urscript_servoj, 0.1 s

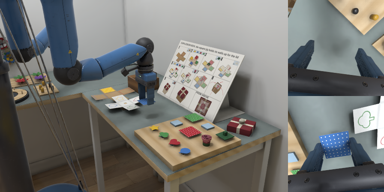R joints 10 -7 110 0 -103 5, 386 -268 84, 0 0 -100, 26 97 0, 60. L joints 29 -4 115 0 -111 -15, 361 373 128, 0 0 -100, -25 97 0, 94. Torso joints 752. Base. Camera -368 -1041 533, 64 67 -37, 71 -70 -3
servoj([0.1668, -0.1236, 1.9247, -0.0043, -1.7987, 0.0943]) # right
rq_move(93) # right
servoj([0.5122, -0.0664, 2.0058, -0.0001, -1.9421, -0.2562]) # left
rq_move(0) # left
set_torso([0.752])
set_base([0.000, 0.000, 0.0000])

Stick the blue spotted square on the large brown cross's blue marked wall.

servoj([-0.0215, -0.1383, 1.9378, 0.0044, -1.7965, 0.2842]) # right
rq_move(97) # right
servoj([0.5131, -0.0659, 2.0049, 0.0008, -1.9419, -0.2567]) # left
set_base([0.000, 0.000, -0.0002])
